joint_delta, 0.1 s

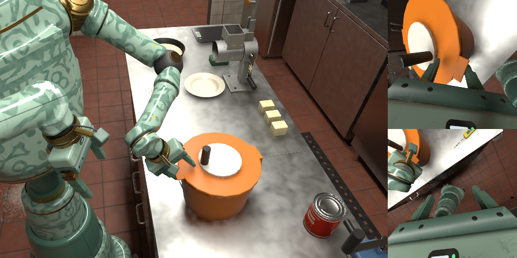R joints 110 31 -105 125 -114 80 -134, 358 -61 1309, 20 17 -96, 44 -89 -7, 92. L joints 53 31 -85 104 76 -132 84, 423 208 1092, 34 46 -82, -49 -66 -58, 58. Torso joints 599. Camera 765 -359 1905, -35 63 -69, 85 53 5

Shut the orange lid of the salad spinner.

R500500500499500500500500 L497498498492489511492499
